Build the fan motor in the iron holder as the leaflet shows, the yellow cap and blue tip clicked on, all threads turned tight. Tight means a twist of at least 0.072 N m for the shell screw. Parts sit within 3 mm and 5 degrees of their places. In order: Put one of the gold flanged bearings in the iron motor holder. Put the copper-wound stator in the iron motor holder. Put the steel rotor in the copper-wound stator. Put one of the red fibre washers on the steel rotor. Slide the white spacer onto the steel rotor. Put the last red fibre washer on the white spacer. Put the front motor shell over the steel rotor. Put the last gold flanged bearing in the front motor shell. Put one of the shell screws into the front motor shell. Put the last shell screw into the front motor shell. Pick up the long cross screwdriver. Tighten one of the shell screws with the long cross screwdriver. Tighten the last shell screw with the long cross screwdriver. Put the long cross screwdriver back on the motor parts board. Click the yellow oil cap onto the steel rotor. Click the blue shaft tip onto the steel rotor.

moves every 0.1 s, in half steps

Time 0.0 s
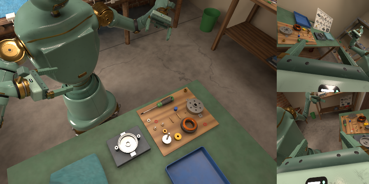C555 R428629359567541562567503426110e345662328 L524636438481520404408463511110e496679520

hold
R499496502 L499496502
R499488502e488480500 L499488502e498484508
R498476503e480462503 L496476503e497470514
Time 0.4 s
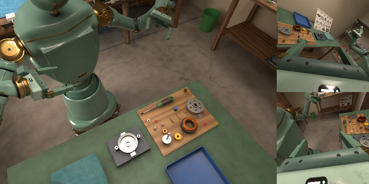C555 R428627359567541562567503426110e345660328 L524634438481520404408463511110e496678520

R496464503498500499500e478450506 L496466503498500499500e493458517
R496458503e482446508 L498458503e496450516
R497452501e486442508 L499450502e498444515
R497444501e490436506 L499444502e503438515
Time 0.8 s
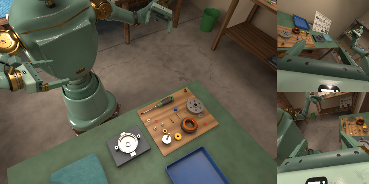C555 R427619359567541562567502426110e341649329 L524626439481519404408463511110e495668524

R499448502e492440507 L499450502e502442513
R500454500e491446509 L499456502e499448511
R500458500e491450509 L500458500e497452510
R500458500e492450510 L500456500e500450509
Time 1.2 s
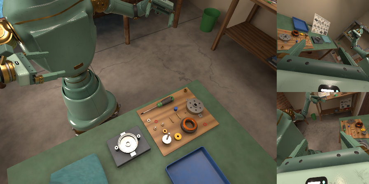C555 R427609360567541562567502426110e339637331 L524616439481519404408463511110e495656526

R500458500e492452510 L499458502e498452508
R499458502e492452510 L497458501e498452508
R499458502e492452510 L500460500e497452510
R500456500e493450508 L500458500e498450508
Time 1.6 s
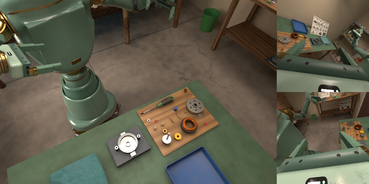C555 R427600360567541562567502426110e338626332 L524607439481519404408463511110e495646528

R500456500e493450508 L500456500e500448509
R498458499e493452508 L500456500e498450508
R498458499e493452508 L500458500e498450508
R500458500e494452506 L499458502e498450508
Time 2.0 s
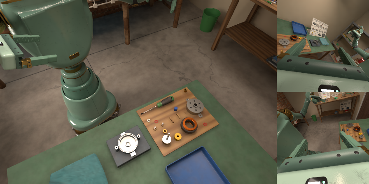C555 R427591359567541562567502426110e337616334 L524598439481519404408463511110e494635529

R500458500e496452507 L499460502e499452506
R500458500e496452507 L500458500e499450506
R500456500e494450506 L500456500e499448506
R500456500e494450506 L500456500e501448507
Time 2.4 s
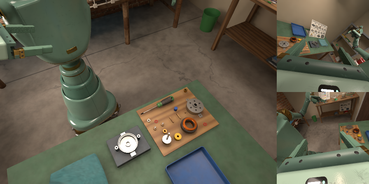C555 R427581359567541562567502426110e336605335 L524588439481519404408463511110e494624531

R500458500e494454506 L500460500e499450506
R500460500e494454506 L500460500e499450506
R501464498e494454506 L500464500e498452508
R501472498e492460507 L500472500502500501500e496458507
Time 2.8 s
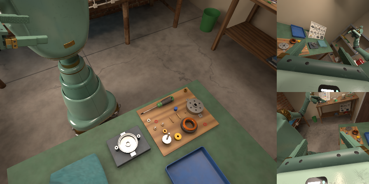C555 R428573359567541562567502426110e335595336 L524580438481519404408463511110e494614533

R500482500e493472505 L500482500e497470505
Re495488502 Le498486503
hold
R501498498
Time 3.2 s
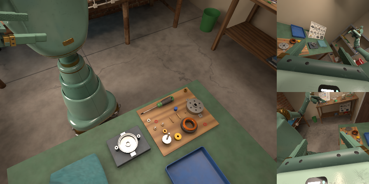C555 R428572359567541562567502426110e334592337 L524579438481520404408462511110e493610533

hold
hold
hold
B502501499
B504502498
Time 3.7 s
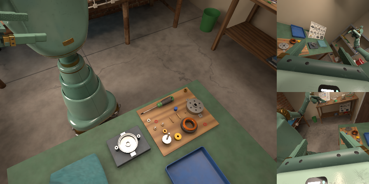C555 R428571359567541562567502426110e334592337 L524579438481519404408463511110e494610533

B507503497
R500500500502500501500 B511503495
B514505494
B517506493
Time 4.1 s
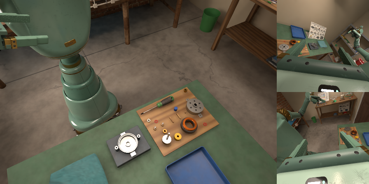C555 R430571356568541561566503425110e337592335 L528579434480519404408463512110e498610529

B519507491
B522508490
B525509489
B527509488
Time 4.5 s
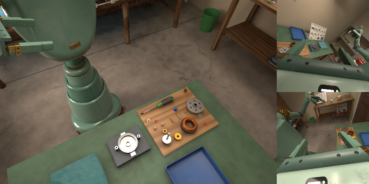C555 R435571351569541560564503423110e342592332 L534579427477519405408463514110e509610521

B528510487
B530511487
B531511486
B532511485
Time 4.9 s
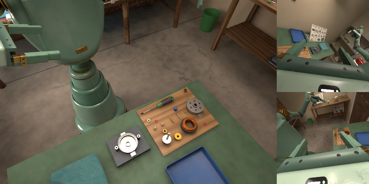C555 R443571342571541557561503421110e348592327 L546579413473519406409463518110e522610510

B533511485
B533512486
B533512486
B532511485
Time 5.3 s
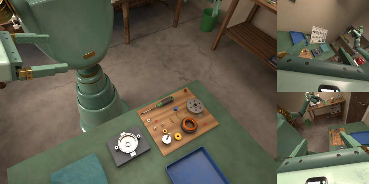C555 R451572332574541553557503418110e355592321 L556579398469520407410463522110e537610497

B532511485
B531511486
B529510487
B527510488
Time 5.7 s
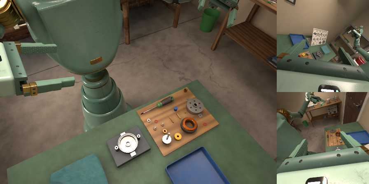C555 R456572323576541551554503416110e361592316 L564579386466520408411463525110e551610483

B526509489
B524508489
B521508490
B518507492
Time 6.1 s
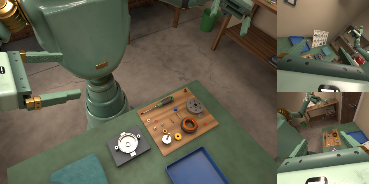C555 R462572314578541548551503414110e366592311 L572579373462520409412463529110e561610473

B516506493
B513505494
B510503496
B506502498
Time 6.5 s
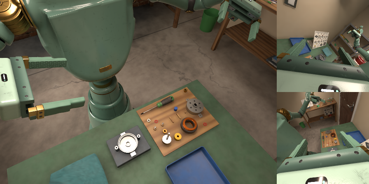C555 R465572310578541547550503413110e369592309 L576579367461520410412462530110e566610467

hold
hold
hold
hold
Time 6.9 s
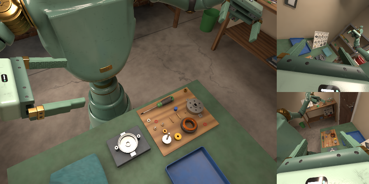C555 R465571310578541546550503413110e369592308 L576579367461519410412463530110e567610466

hold
L500500500
hold
hold
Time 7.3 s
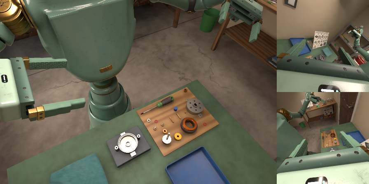C555 R465571310578541546550503413110e369592308 L576579367461519410412463530110e567610466

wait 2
L498498499
L495492497496502500500
L489482491489504499500e503498495
L481472485485506498500e506494494
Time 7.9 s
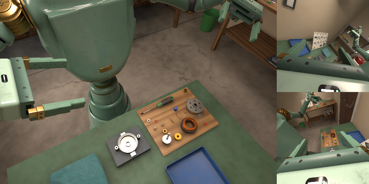C555 R465571310578541546550503413110e369592308 L575577366459517410413464533110e567610465

L474460481479508497500e508494490
L467450477472510496500e510492487
L463440475469510499500e512490486
L462432474465510501500e513488484
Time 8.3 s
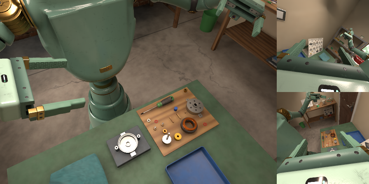C555 R465571310578541546550503413110e369592308 L569567361453501412415473544110e569608463

L462426474461508504500e512488482
L463420475459504507500e512486482
L470418476459500512500e513486480
L480420475463496516500e513484480
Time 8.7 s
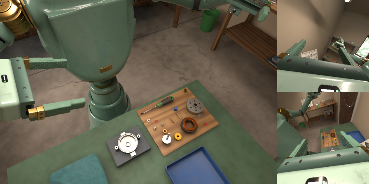C555 R465572310578541546550503413110e369592308 L562551355451475417418483554110e572604459

L489426471469490519500e515478481
L500438468476484523500e514478483
L511454463485478526500e513478484
L520474456494474527500e512476486
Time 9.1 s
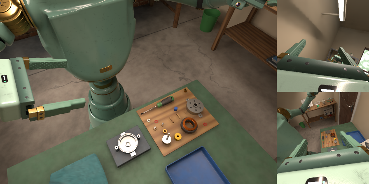C555 R465571310578541546550503413110e369592308 L561538348465454419415479549110e575599455

L528498449507470524500e512474486
L533526445521466523500e511470488
L535554446532466520500e510470494
L532584451545466514500e508472498
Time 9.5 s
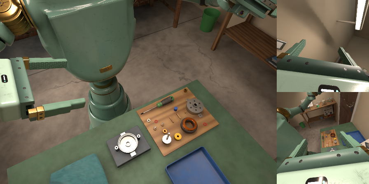C555 R465571310578541546550503413110e369592308 L568542337492461408412460525110e578593453

L526606462555468508500e508466498
L518628476565472502500e507468504
L510642494570478498500e505466503
L501648514575486493500e504466505
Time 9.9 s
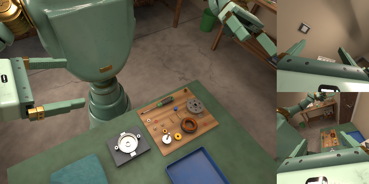C555 R465571310578541546550503413110e369592308 L572568331512503401411455488110e579587453

L494646536576494492500
L486640554577500490500
L481630567575506489500
L476616576570512489500e501482503
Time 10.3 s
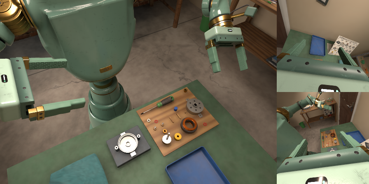C555 R465571310578541546550503413110e369592308 L570594339516547413410472468110e579583455

L475598582564516492500e500482509
L475582582558520494500e500484509
L476568580553520495500e500488504
L478552572548520497500e502494501
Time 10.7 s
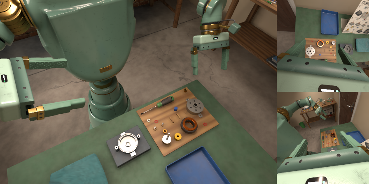C555 R465571310578541546550503413110e369592308 L564616357511582444404494473110e579579457

L481538563539518499500e502494501
L485528551530516500500
L488518539522512501500
L492512527515508502500
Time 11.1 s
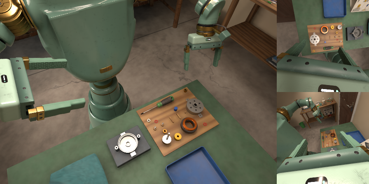C555 R465571310578541546550503413110e369592308 L561622368506592462402499483110e579578458

L495506513507504499500
hold
hold
hold
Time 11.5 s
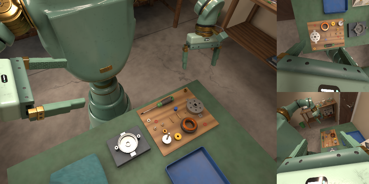C555 R465571310578541546550503413110e369592308 L560624370505594466401500485110e579578458

L499486497
L497478494500500500492
L487492482
L478516470500500500482
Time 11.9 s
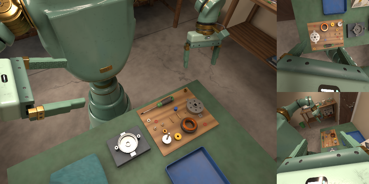C555 R465571310578541546550503413110e369592308 L560621369505594466401500485102e580578455

L470542456
L461562446500500500485
L454578435500502500500
L449588428500502500485
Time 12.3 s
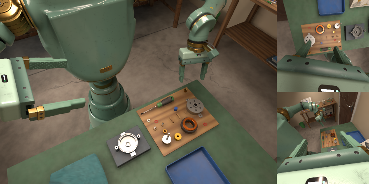C555 R465571310578541546550503413110e369592308 L552634357505594467401500486075e581587440

L445592426
L443592425498500499486
L445592426
L449592431498502499495
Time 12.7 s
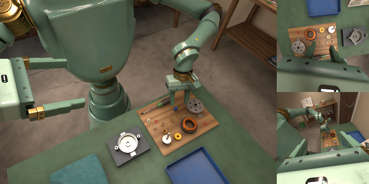C555 R465571310578541546550503413110e369592308 L541653341505594467401500486046e576602421

L461588446
L472580464
L482574479
L488572484
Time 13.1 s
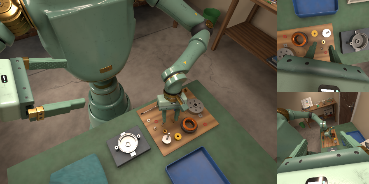C555 R465571310578541546550503413110e369592308 L534671332505594468401500487041e568612413

L491572488499500502500
L491570491
L496556495
L499538497
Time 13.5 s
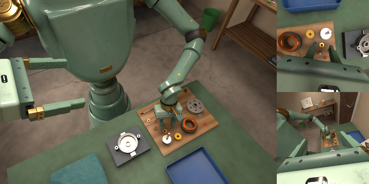C555 R465572310578541546550503413110e369592308 L533685330504595468401499487041e563619411

L498520499498500499500
hold
hold
hold
hold
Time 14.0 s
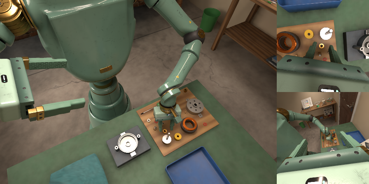C555 R465571310578541546550503413110e369592308 L532687330504594467401500487041e562620411

L501510503
L503522504
L500534504
L500538504
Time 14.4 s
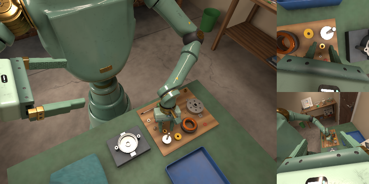C555 R465571310578541546550503413110e369592308 L533691330504594467401500487041e561621411

L501530503
L499518502
L500508500
hold
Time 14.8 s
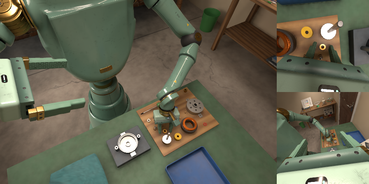C555 R465571310578541546550503413110e369592308 L533697330504594467401500487041e560623411

hold
L499498502500500500460
hold
hold
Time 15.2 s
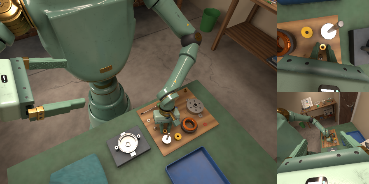C555 R465571310578541546550503413110e369592308 L533697331504594467401500487018e560623411

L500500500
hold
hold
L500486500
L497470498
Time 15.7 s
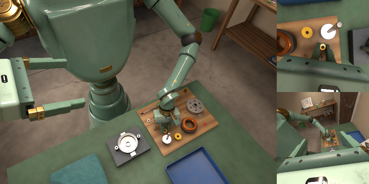C555 R465572310578541546550503413110e369592308 L533695330504594467401500487018e560623411

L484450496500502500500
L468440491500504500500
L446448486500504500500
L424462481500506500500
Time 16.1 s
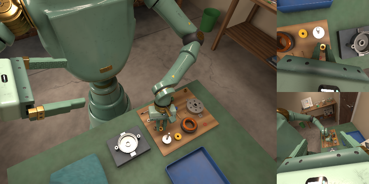C555 R465571310578541546550503413110e369592308 L524684328503594467401500489017e561620408

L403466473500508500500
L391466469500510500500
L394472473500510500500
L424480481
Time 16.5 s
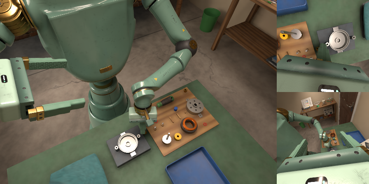C555 R465572310578541546550503413110e369592308 L503678322501594467400500496000e551622396

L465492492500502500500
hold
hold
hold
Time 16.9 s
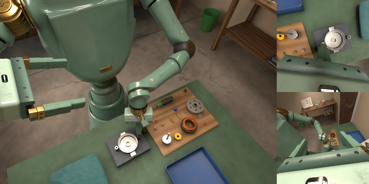C555 R465571310578541546550503413110e369592308 L501678322501594467400500496000e549622393

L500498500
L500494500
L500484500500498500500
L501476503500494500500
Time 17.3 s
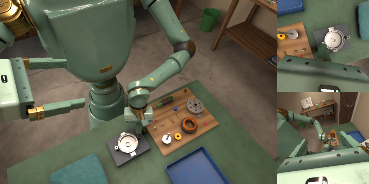C555 R465571310578541546550503413110e369592308 L500676322501594467400500496000e549622393

L501476503501486503500
L503484504502474505507
L504496505503464506500
L505504507505456507509
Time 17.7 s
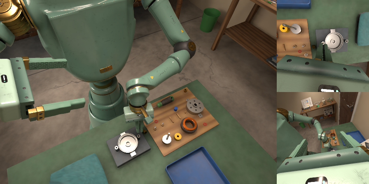C555 R465571310578541546550503413110e369592308 L501673323504595469403496475008e549621392

L505508507505448507500
L505510507504442509500
L505510507506438510500
L507510508506438510506
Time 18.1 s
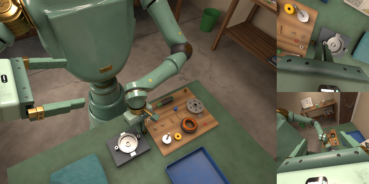C555 R465571310578541546550503413110e369592308 L502675324509597476423491436014e546623392

L506510510506438510500
L506510510506438510503
L506510510506438510500
L506510510506438510503
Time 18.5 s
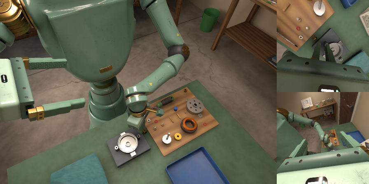C555 R465571310578541546550503413110e369592308 L504678326510598485460490409020e543625391

L504508509506438510500
L502508508506438510504
L502510508504438509500
L504510509504440509503
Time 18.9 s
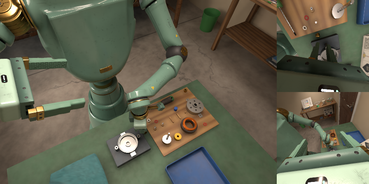C555 R465571310578541546550503413110e369592308 L504680328508599493505493400027e541626391

L503510511506442510500
L504512509506444510500
L504516509504450509500
L506524510503460506503
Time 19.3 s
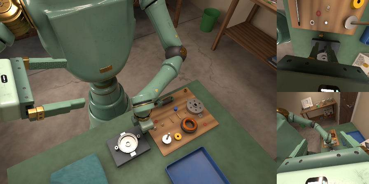C555 R465571310578541546550503413110e369592308 L505683329502600499543498410030e541628392

L510544515502470505500
L512552516501480503500
L511544513
L505528507500498500500
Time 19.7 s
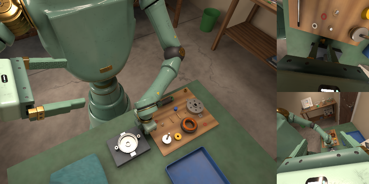C555 R465571310578541546550503413110e369592308 L508693332500600500554500416030e540631396

L502512505
hold
hold
hold
L500510500
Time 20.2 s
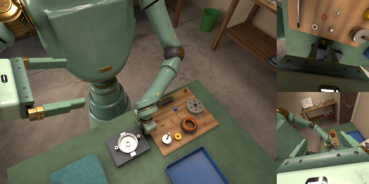C555 R465571310578541546550503413110e369592308 L508693333500600500554500416030e540631397

L500522500
L499532502
L499532502
L501526503
